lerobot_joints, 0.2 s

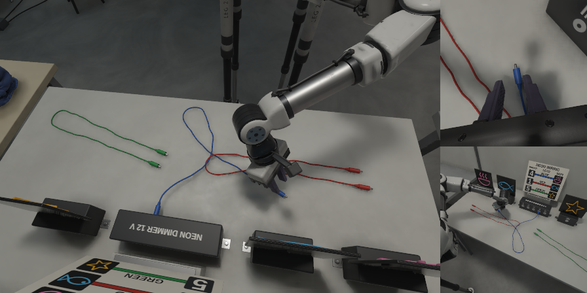R joints -51 100 107 115 -70 -87 51, 729 68 50, 21 41 -89, 89 -45 0, 29. Torso joints 632. Base. Camera 930 -28 626, -45 -12 -89, -15 99 -5
{"j1.pos": -51.5, "j2.pos": 100.4, "j3.pos": 106.9, "j4.pos": 114.6, "j5.pos": -70.4, "j6.pos": -86.9, "j7.pos": 51.3, "grip.pos": 27, "t1.pos": 632.3, "forward.pos": 0.0, "left.pos": 0.0, "turn_left.pos": 0.0}

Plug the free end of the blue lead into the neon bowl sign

{"j1.pos": -51.0, "j2.pos": 98.7, "j3.pos": 108.7, "j4.pos": 112.5, "j5.pos": -68.2, "j6.pos": -85.4, "j7.pos": 52.4, "grip.pos": 27, "t1.pos": 632.3, "forward.pos": 0.2, "left.pos": 0.0, "turn_left.pos": 0.0}
